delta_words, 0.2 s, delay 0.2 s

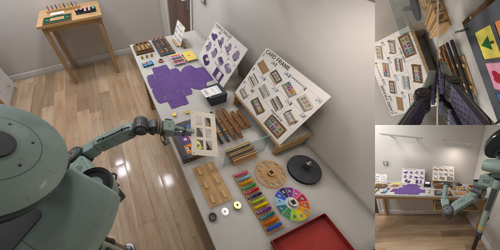R -17 788 605, 93 35 10, -37 90 24, 1. Base. Camera 920, -3 77 63, 100 4 0

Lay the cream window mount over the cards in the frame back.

R left 44 down 42 away 8 tipnear 6 ccw 10 tipright 13 close 1 B500500500
